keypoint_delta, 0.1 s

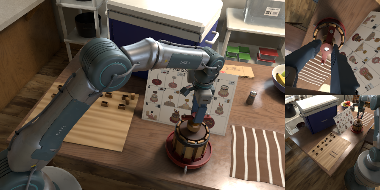R 229 701 674, -1 100 0, -3 0 100, 33. Base. Camera 1706, 2 67 74, 100 -2 0

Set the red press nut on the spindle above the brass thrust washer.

R501501500498499533503499467 B500500500
